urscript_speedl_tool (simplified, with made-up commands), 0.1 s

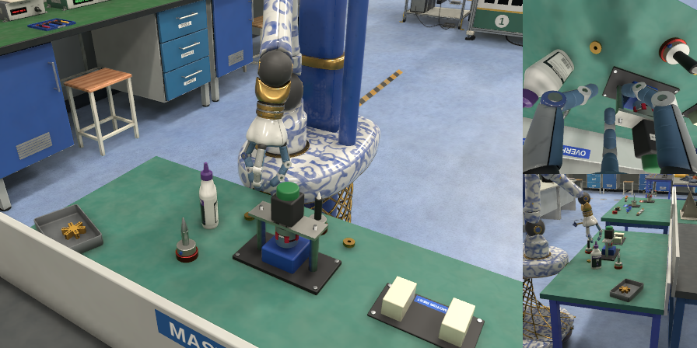R -6 579 968, -12 97 -19, 71 -5 -70, 39, tips 0 -27 147, 24 14 146, -24 14 147. Base. Camera 715, -1 50 86, 100 1 0

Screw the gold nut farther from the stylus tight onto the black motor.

speedl(in_tool([0.049, -0.116, 0.117, 0.00, 0.46, -0.43]), a=5)
rq_move(184)
set_thumb([0.000, 0.000, 0.000])
set_index([0.000, 0.000, 0.000])
set_middle([0.000, 0.000, 0.000])
set_base([0.000, 0.000, 0.00])
